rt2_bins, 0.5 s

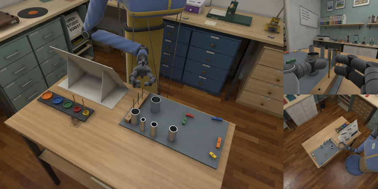R 515 -215 113, 96 -29 1, -29 -96 0, 17, tips 0 -21 159, 15 19 160, -15 19 161. Base. Camera 1317 -474 853, -68 22 -70, 28 96 3

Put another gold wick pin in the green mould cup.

0 134 127 127 128 128 128 227 128 128 128 128 128 128 128 128 128 128 128 128
